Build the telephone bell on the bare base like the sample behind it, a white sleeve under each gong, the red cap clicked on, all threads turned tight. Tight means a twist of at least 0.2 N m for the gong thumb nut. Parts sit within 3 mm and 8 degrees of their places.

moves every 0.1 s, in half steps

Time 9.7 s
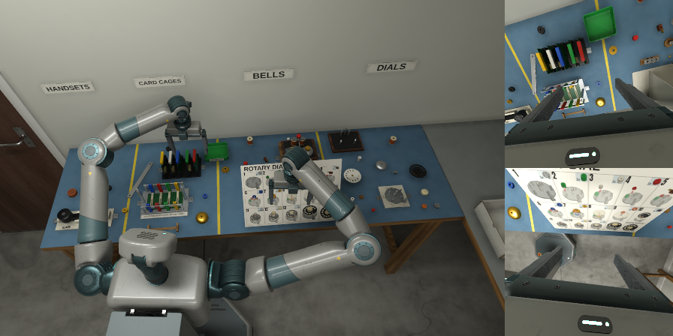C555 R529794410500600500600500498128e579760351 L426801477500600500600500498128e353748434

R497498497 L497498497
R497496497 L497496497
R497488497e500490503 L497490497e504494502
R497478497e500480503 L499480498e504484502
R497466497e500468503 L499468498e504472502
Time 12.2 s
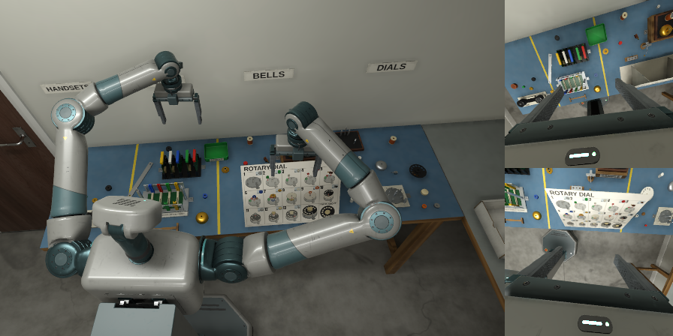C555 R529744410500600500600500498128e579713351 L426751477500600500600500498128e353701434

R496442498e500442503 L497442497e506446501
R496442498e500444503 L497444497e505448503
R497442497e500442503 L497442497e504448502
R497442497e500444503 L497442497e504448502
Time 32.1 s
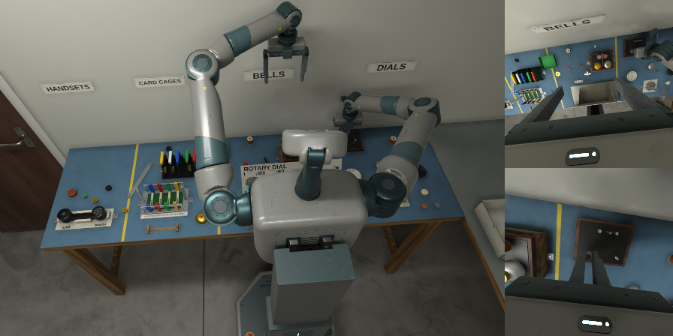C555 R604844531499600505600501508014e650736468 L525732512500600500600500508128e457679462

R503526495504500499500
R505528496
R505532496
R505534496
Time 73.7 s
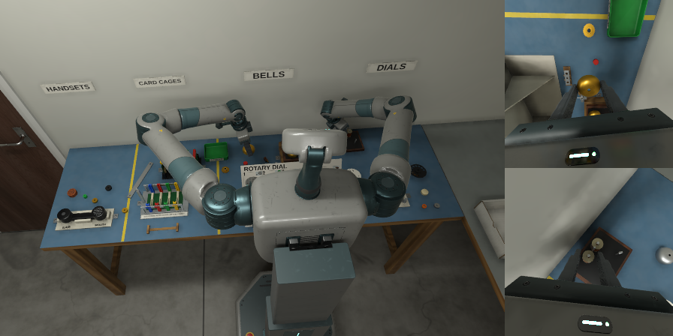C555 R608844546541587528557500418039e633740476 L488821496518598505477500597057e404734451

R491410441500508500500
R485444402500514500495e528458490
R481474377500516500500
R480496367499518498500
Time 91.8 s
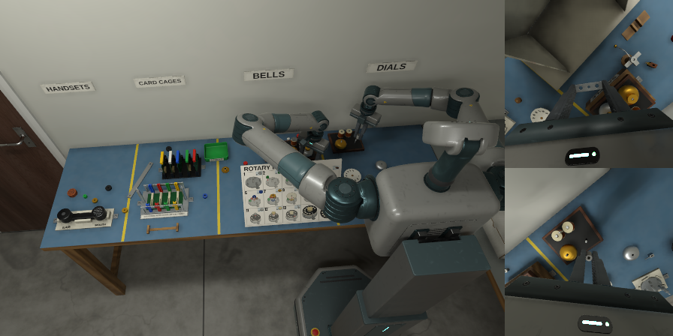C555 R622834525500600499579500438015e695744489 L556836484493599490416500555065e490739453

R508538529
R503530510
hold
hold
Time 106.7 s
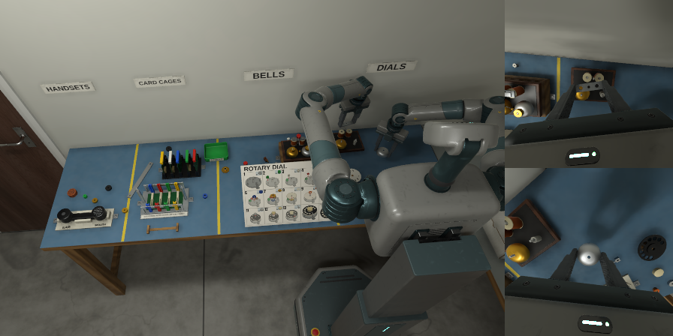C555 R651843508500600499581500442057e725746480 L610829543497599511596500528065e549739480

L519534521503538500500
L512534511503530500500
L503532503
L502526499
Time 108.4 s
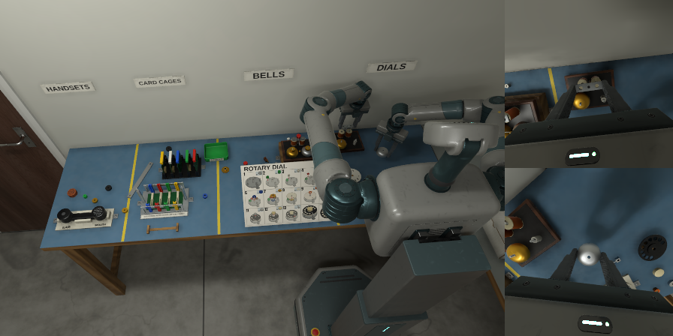C555 R650843508500600499581500442057e725746480 L612837545498599512599500511065e554745480

hold
L497504497
L499510498
L499512498
hold
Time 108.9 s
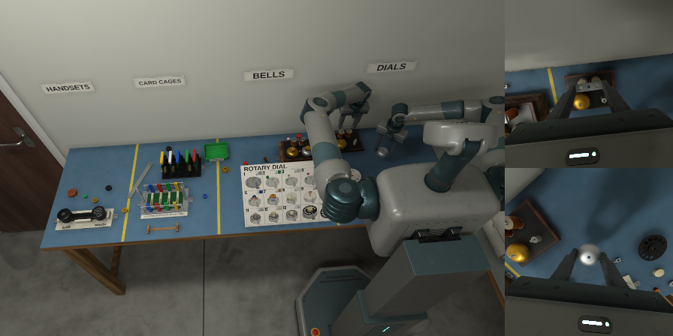C555 R650843508500600499581500442057e725746480 L612838545498599512599500511065e554746480

hold
hold
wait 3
L499500496
hold
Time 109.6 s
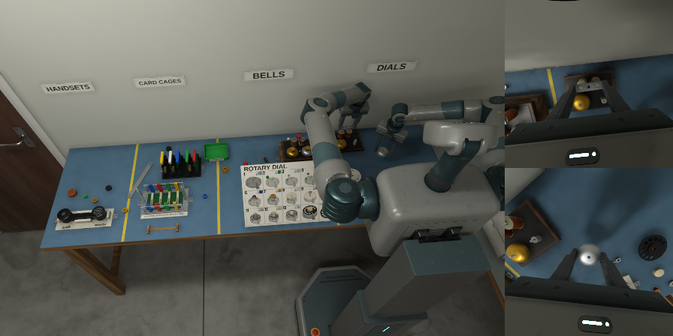C555 R650843508500600499581500442057e725746480 L612839546498599512599500511065e554746480

L500504497
L500504497
L500506497
L497506497
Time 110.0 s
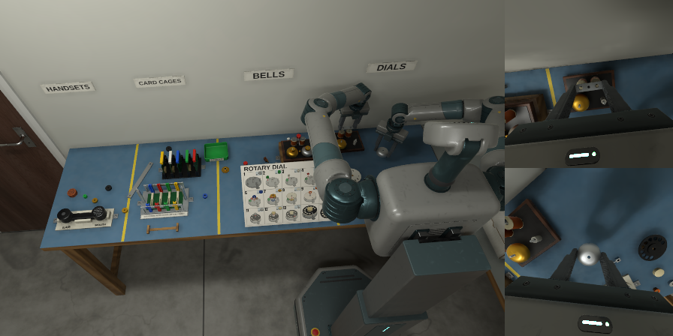C555 R650843508500600499581500442057e725746480 L612840546498599512599500511065e555747480

hold
hold
hold
hold
L499508496
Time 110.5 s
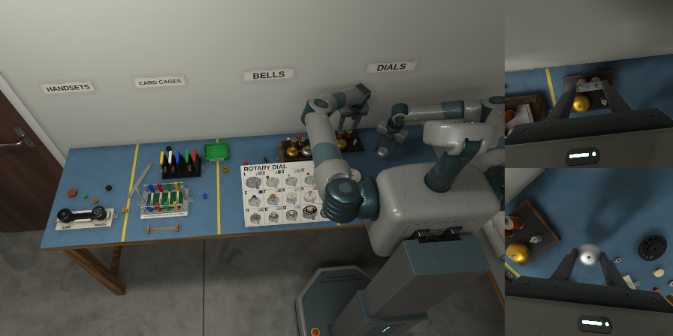C555 R650843508500600499581500442057e725746480 L612841546498599512599500511065e555747480

L499516496
L499526496
L497526497
L497520497
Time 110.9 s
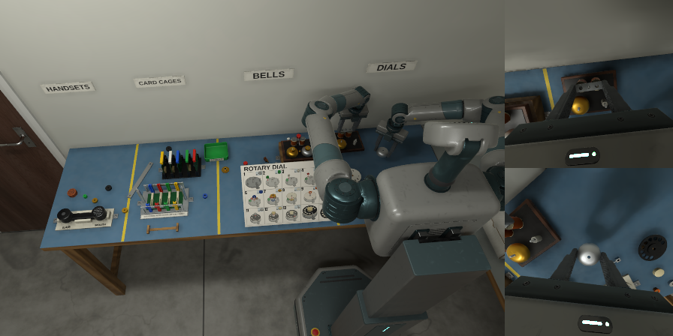C555 R650843508500600499581500442057e725746480 L612845545498599512599500511065e556749479

hold
hold
hold
L497498497500500500511
hold
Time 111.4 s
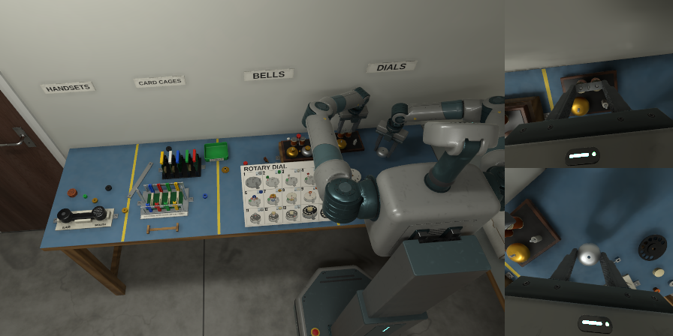C555 R650843508500600499581500442057e725746480 L612846545498599512599500511065e556750479

hold
hold
L499494496
L499476496
L496452495
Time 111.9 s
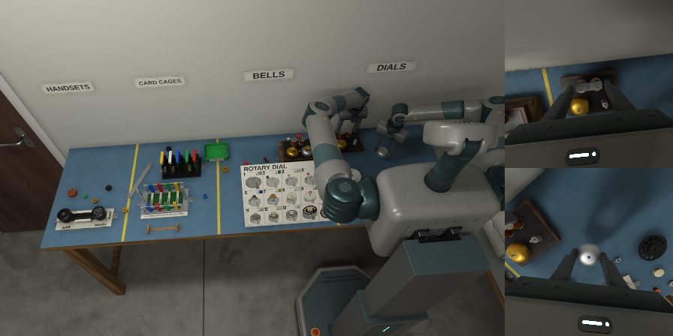C555 R650843508500600499581500442057e725746480 L612845545498599512599500511076e556750479

L486422486
L471404467499502498460e441432504
L448412439
R497496497502500499500 L427432415
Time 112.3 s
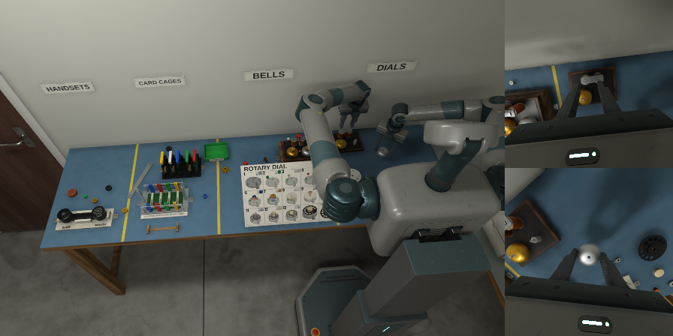C555 R650843508500600499581500442057e725746480 L610834543499599513599500511043e547740480

L413458398
R496496498 L405476391
R485492510 L401488390
R468484523 L398496392
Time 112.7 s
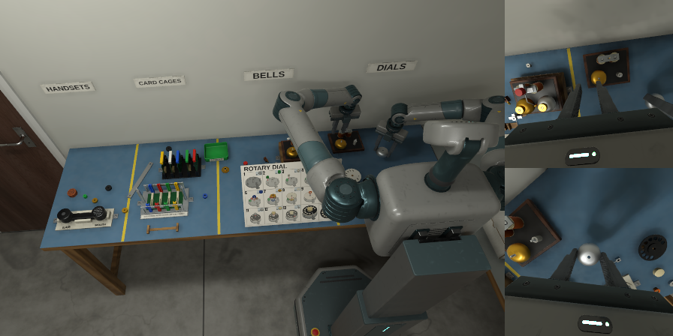C555 R650843508500600500581500442057e724746480 L594826525499599513599500510036e525733475

R441474545 L393498399
R419466562 L385500405496502501500
R405462574 L379500413
R400464580 L373502422
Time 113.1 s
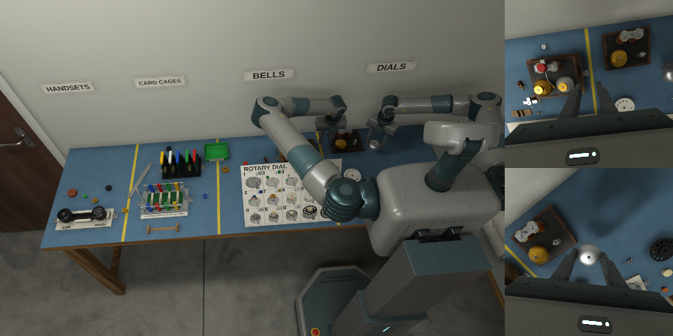C555 R639839518500600499581499442057e712745485 L576826510499599512600500510036e505731465

R403474578 L371500432e392490420
R414490569 L368500441e398492415
R439516546 L366500451e403488411
R469538525 L365500460
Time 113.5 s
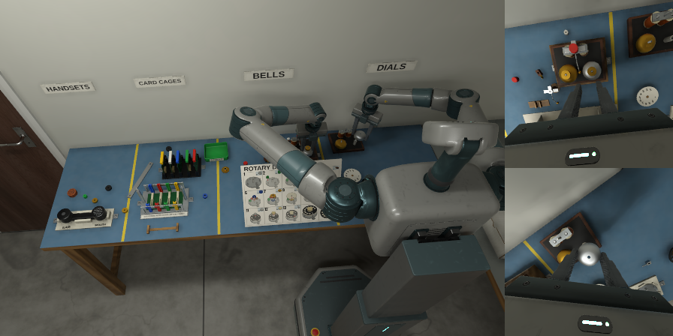C555 R625836529500600499581499442057e695745489 L557826501499599511600500509036e486730451

R491542508 L363506464498502501500
R501534502 L368516467
R503518497 L379534471
L396550476
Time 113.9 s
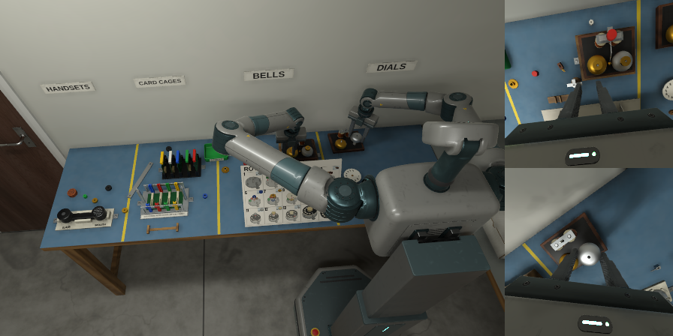C555 R622843531500600500581500442057e692749488 L531829495500599511600500508036e473730435

L427562482
L457562488
L482552494
L497536497e508510514
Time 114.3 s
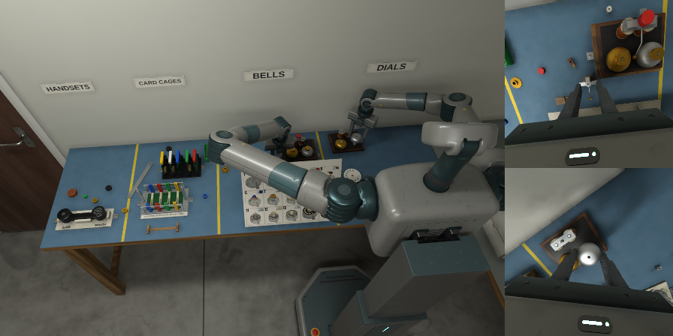C555 R622843531500600500581500442057e692750488 L521839493499599510600500508036e470735430

Le510502515
hold
L502498499500500500500
hold
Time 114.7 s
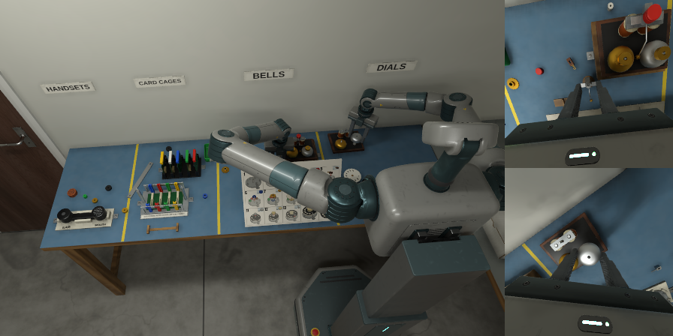C555 R622843531500600500581500442057e692750488 L521842493499599511600500508036e470735431

hold
hold
L503498497
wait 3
R506498498 L506498498
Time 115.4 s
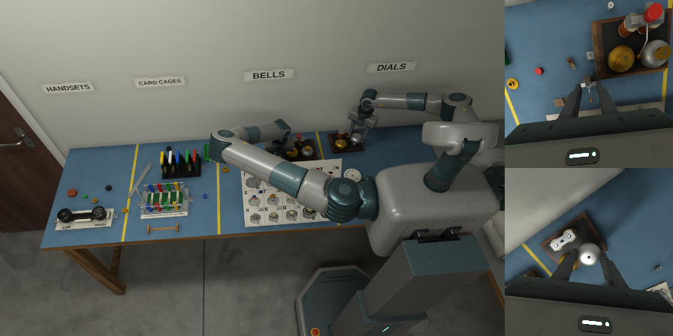C555 R622843531500600500581500442057e692750488 L521842493499599510600500508036e470735431

hold
hold
R504496499
hold
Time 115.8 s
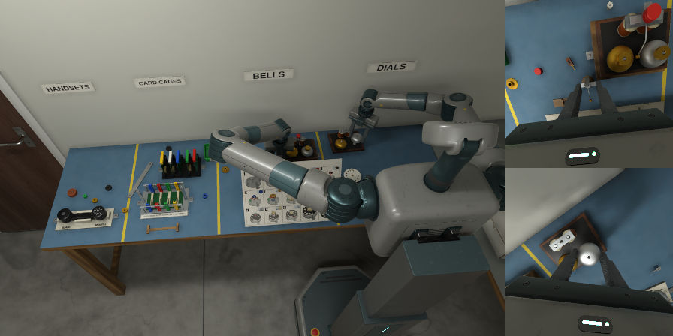C555 R623843531500600500581500442057e692750488 L522842493499599510600500508036e471735431

hold
R503504497 L499510496
R503512497 L498522494
R503516497 L498534494
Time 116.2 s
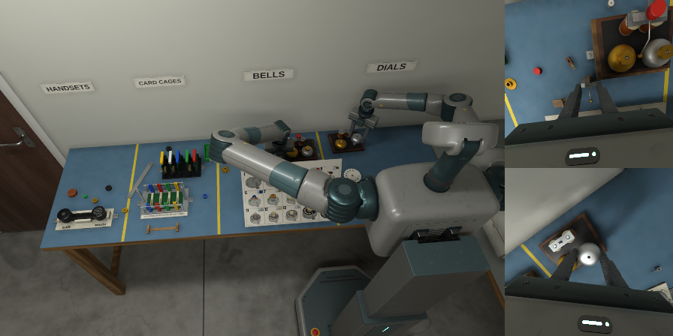C555 R623844531500600500581500442057e692750488 L522844493499599510600500508036e471736431

R502516499 L499536496
R502512499 L500526497
R502508496
R502504496
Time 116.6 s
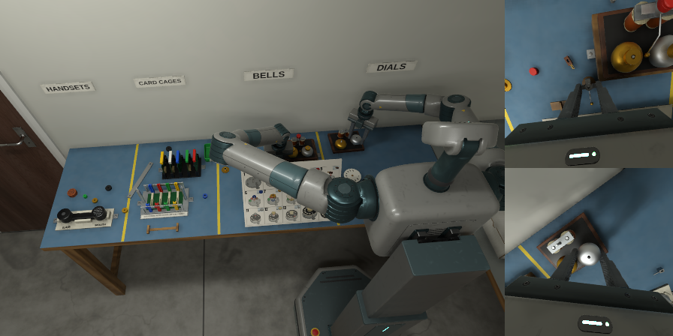C555 R623847531500600500581500442057e692752488 L521849493499599510600500508036e471738432

hold
R503498497
hold
hold
L502498496500500500464
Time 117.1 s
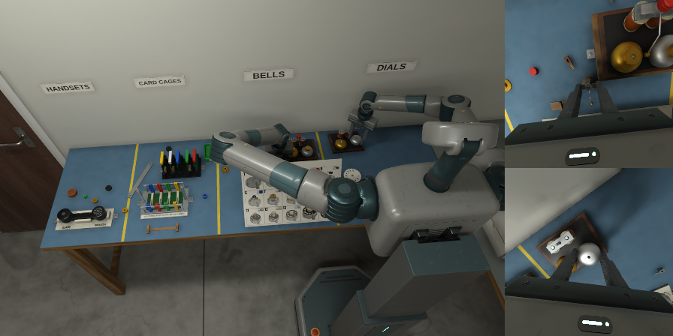C555 R623847531500600500581500442057e692752488 L521849493499599510600500508031e471738432

hold
L503498497
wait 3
R502500499
R502504499
R500508497
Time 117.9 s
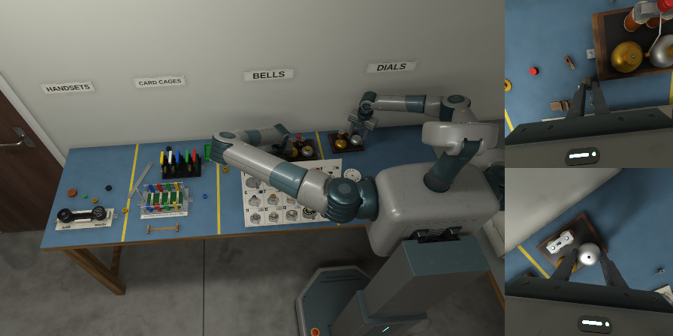C555 R623847531500600500581500442057e692752488 L521849493499599510600500508017e471738432

R500508497
R500508497
R502506499
R503504497
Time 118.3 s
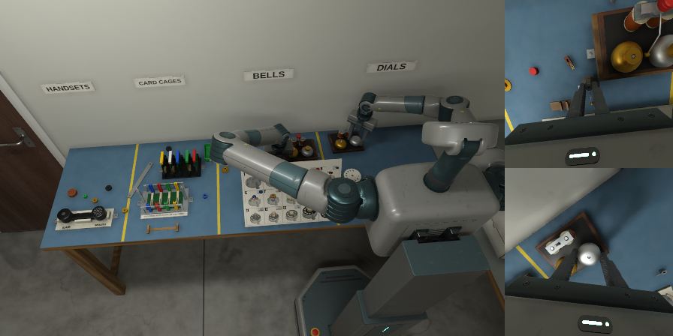C555 R623849531500600500581500442057e691753488 L521849493499599510600500508017e471738432

hold
hold
hold
R502510499
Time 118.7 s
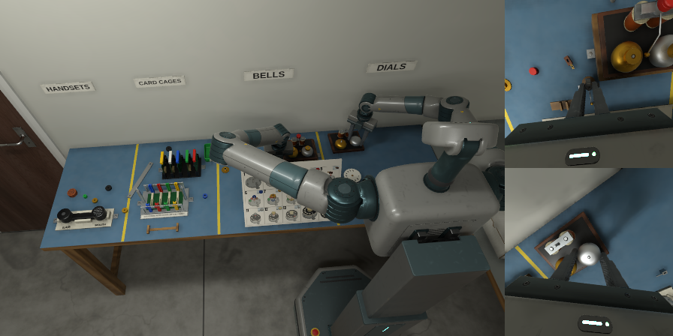C555 R623849531500600500581500442057e691753488 L521849493499599510600500508017e471738432

R502518499
R500518497
hold
hold
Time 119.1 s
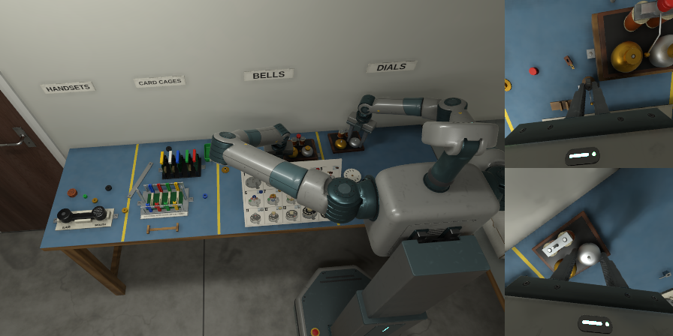C555 R622852531500600500581500442057e690755487 L521849493499599510600500508017e471738432

R503498497
hold
hold
R503498497500500500511
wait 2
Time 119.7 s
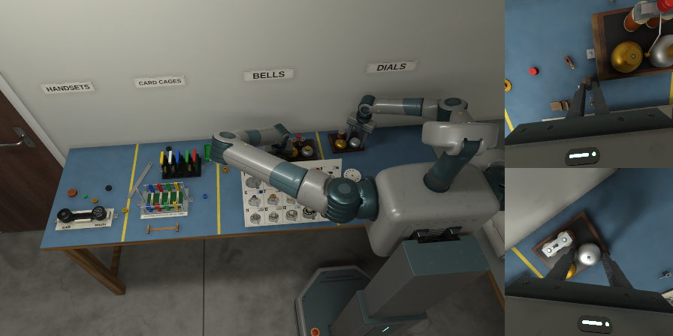C555 R623852531500600500581500442068e690755487 L521849493499599510600500508017e471738432

hold
R502486499 L503488497
R502464499 L503470497
R502432493500498500500 L503444497
R503400485500496500500 L507418499
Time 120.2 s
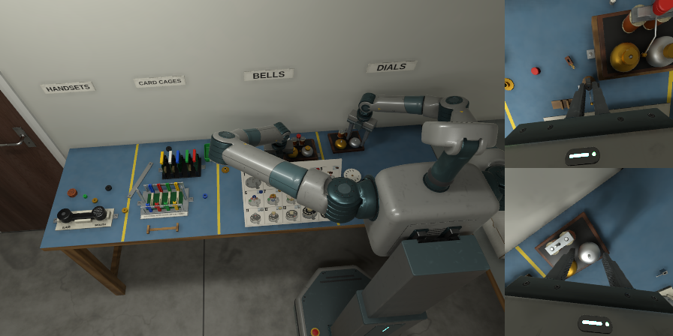C555 R622848531500600500581500442068e691752488 L521845493499599510600500508017e471737431

R505378468500494500476 L522402502
R507370448500494500500e539418507 L549394507
R509372428498492501500 L577404513
R512378416498492501500 L603422520
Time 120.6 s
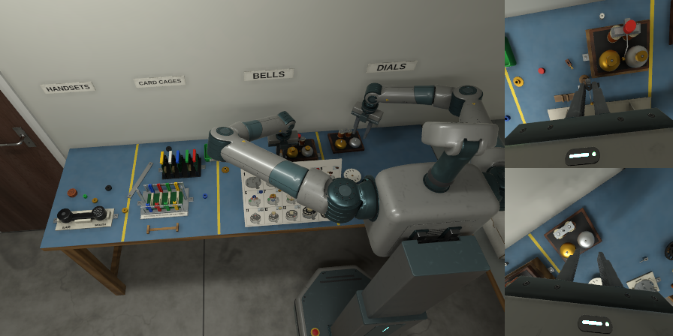C555 R623830526500600500583500444044e699739489 L525831494500599511600500508017e471730432

R511382409498492501500e533454499 L621448523500498500500e563476588
R512386403499492498500 L631470526
R512390400499492498500e531432493 L635482528500498500500
R511392396497492500500e529420492 L636492532
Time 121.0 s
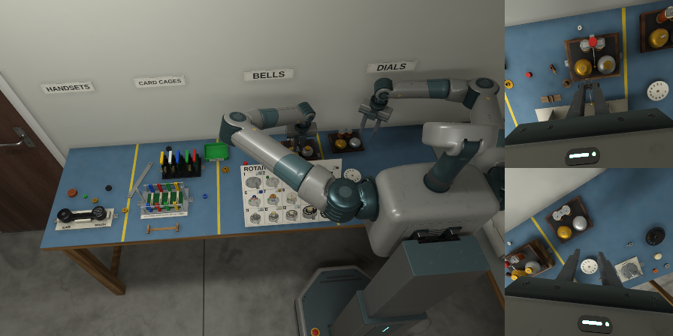C555 R624809509500600501586500449044e706730488 L547823498499599510600500509017e482727446

R512392393497492500500e525418490 L634496539
R512396390497490500500 L632500546
R513398395497490500500 L628496557
R511402399497492500500 L622496566502498499500
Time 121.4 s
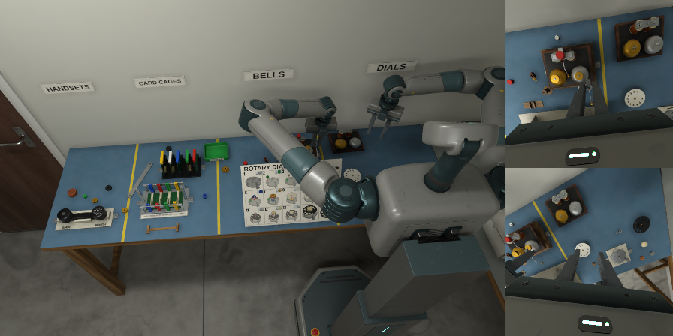C555 R626792492500600501588500453044e711716486 L569823506499599510600500510017e499728461

R510412410497494500500 L616496574
R506426424499494498500 L611498580
R505442442 L606498587
R502460458 L599498595
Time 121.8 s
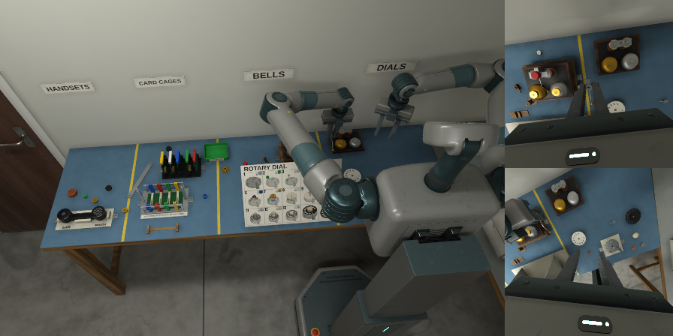C555 R627780480500600500590500456044e711708484 L586822517499600510599500510017e518730472

R502476473498498501500 L594502599503498500500
R502488486 L591508601
L586518595
L577528587
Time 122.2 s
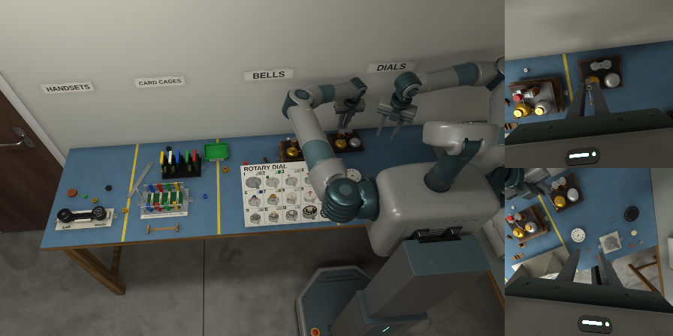C555 R627776476500600500590500457044e712706484 L602824533499600510599500511017e539734479

L559542568
L536550545
L517550525
L503540510
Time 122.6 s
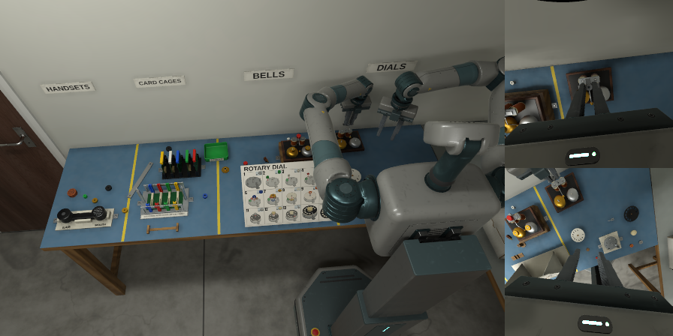C555 R628776476500600500590500457044e712706484 L612831544499599510599500511017e554741480

L498526501
hold
L497502497500498500500
hold
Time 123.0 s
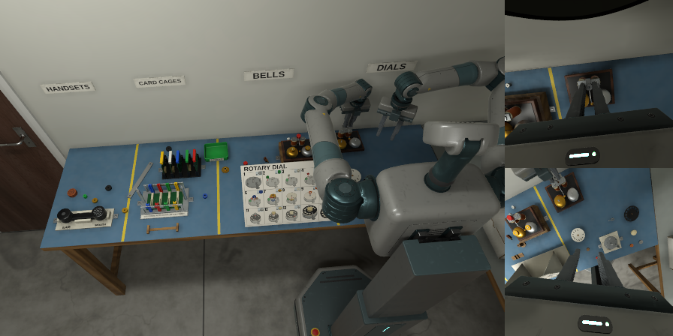C555 R628776476500600500590500457044e712706484 L612835545499599511599500511017e555743480

hold
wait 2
R497498497
R495498497 L495498497
R493498495
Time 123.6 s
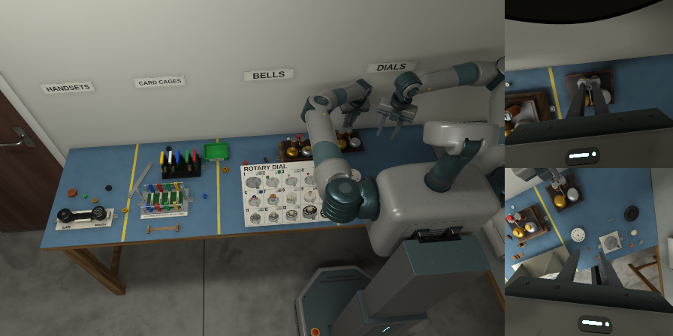C555 R627776476500600500590500457044e712706484 L612835545499599511599500512017e555744480

hold
hold
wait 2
L500504497500502500500
L500510497
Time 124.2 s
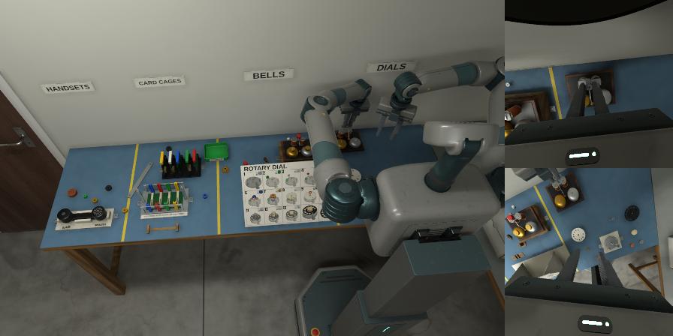C555 R627776476500600500590500457044e711706484 L612835545499599511599500512017e555744480

L500510497
L500508497
hold
hold
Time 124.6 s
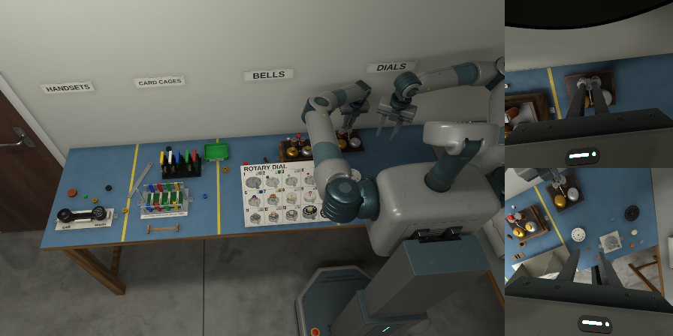C555 R627776476500600500590500457044e711706484 L612837545499599510599500511017e555745480

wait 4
L497500497
L499502496
L499504496
L500506497
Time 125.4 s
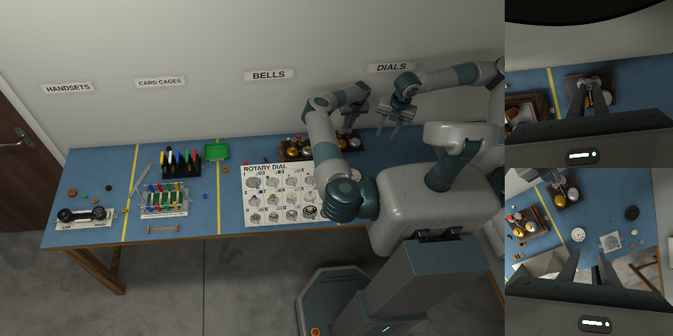C555 R627776476500600500590500457044e711706484 L612838545499599510599500511017e555745480

L499506498
hold
hold
hold
hold
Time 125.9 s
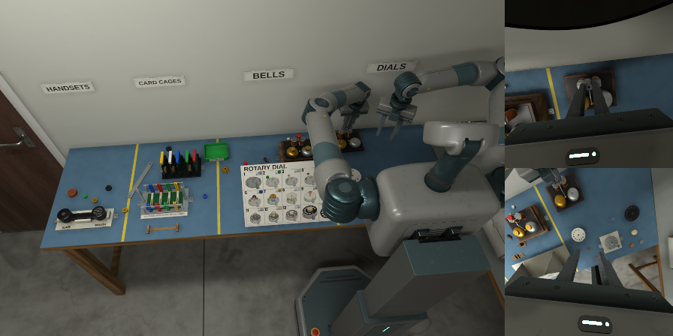C555 R627776476500600500590500457044e711706484 L612839546499599510599500511017e556746480

L500514497
L500526497
L499528496
hold
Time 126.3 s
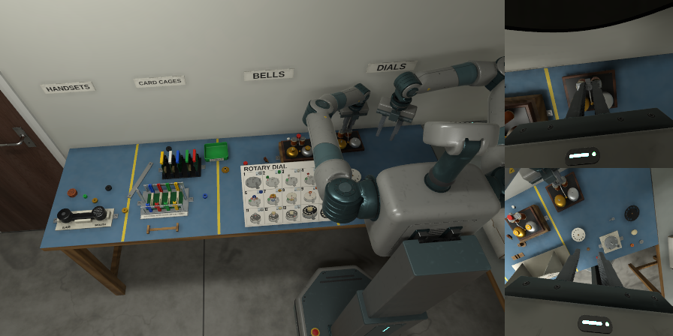C555 R627776476500600500590500457044e711706484 L612842546499599510599500511017e557748479

hold
hold
L497498497500500500511
hold
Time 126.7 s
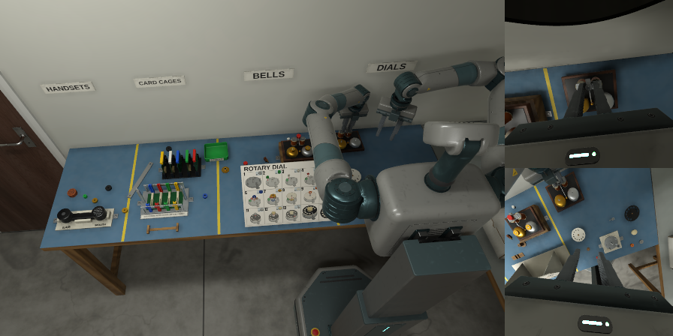C555 R627776476500600500590500457044e711706484 L612843545499599510599500511022e557749479

L500494497
L500476497
L496454495
L477432480500494500500
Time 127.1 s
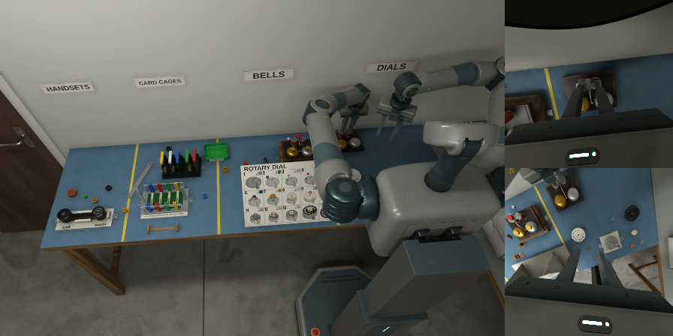C555 R627776476500600500590500457044e711706484 L612841546499599510599500511028e556747480

L454420462500488500516e429440501
R497498497 L424426443500480500500e393438491
L404440428500476500500e378444482
L391454418499474498500e372458475
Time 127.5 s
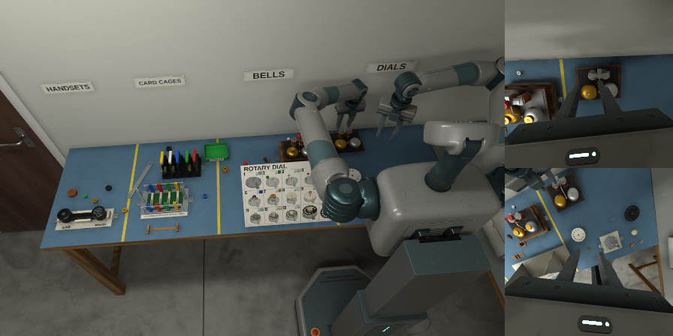C555 R627776476499600500590500457044e711706484 L602829538497599511598500520044e540737479

L388462415499474498500e373464466
L392468417497476500500e381468460
L401472421497476500500
L416476434497480500500
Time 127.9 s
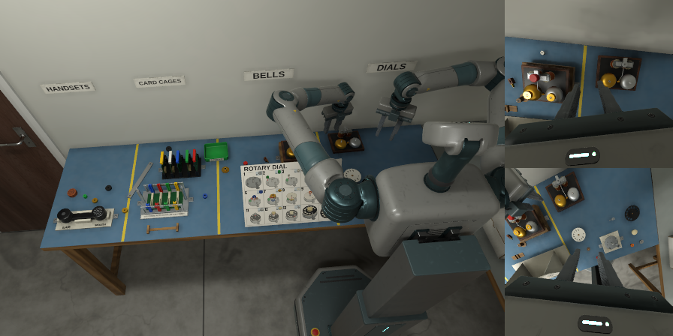C555 R627776476500600500590500457044e711706484 L585823526497599511594499534044e519730473

L432482444498484501500
L450486460498488501500
L467490472
hold
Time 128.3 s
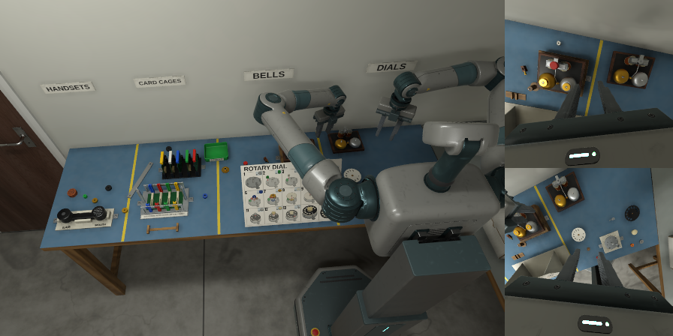C555 R627776476500600500590500457044e711706484 L575821518496599510591500541044e509728468

hold
L499498496
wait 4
L503498497
hold
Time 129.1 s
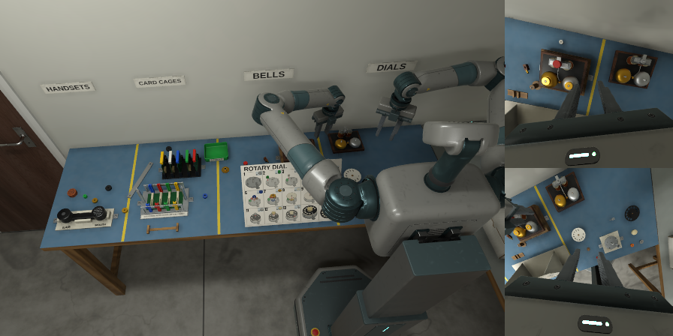C555 R627776476500600500590500457044e711706484 L574821518495599510591500541044e508728467

hold
hold
hold
B500501500
B499504500
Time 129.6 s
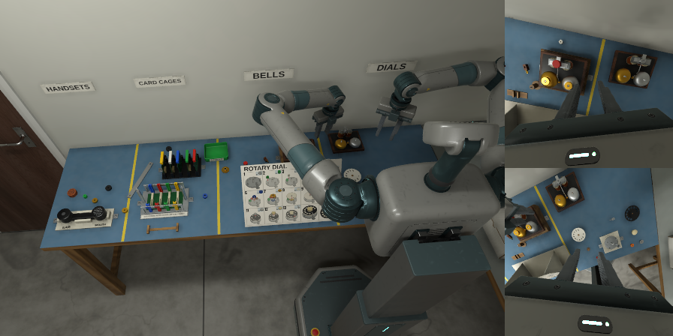C555 R627776476500600500590500457044e711706484 L574821518495599510591500541044e509728467

B498509500
B497514500
B497519500
B496524500
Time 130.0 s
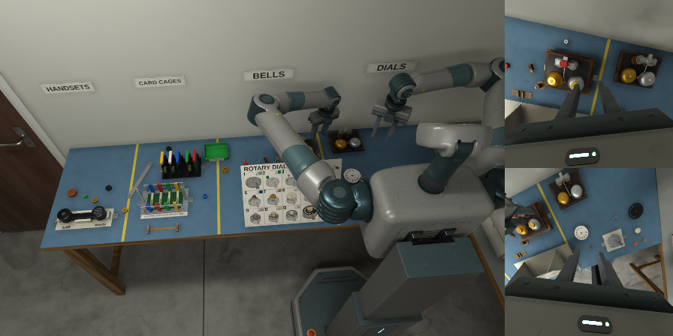C555 R621776474499600500590501457044e706706482 L568820516495599510591500541044e503728466

B495529500
B494533500
B494537500
B493541500
